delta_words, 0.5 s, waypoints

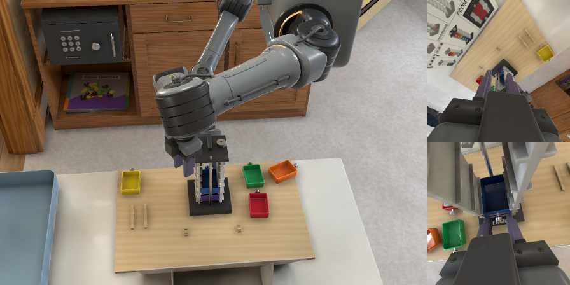R -1 1363 1214, 7 77 -64, -100 1 -9, 34. L -64 1150 1027, 0 100 0, -63 0 78, 32. Base. Camera 1449, 1 72 70, 100 -1 0

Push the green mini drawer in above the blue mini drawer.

R right 15 up 2 away 41 tipleft 1 L right 0 tipaway 0 B500500500
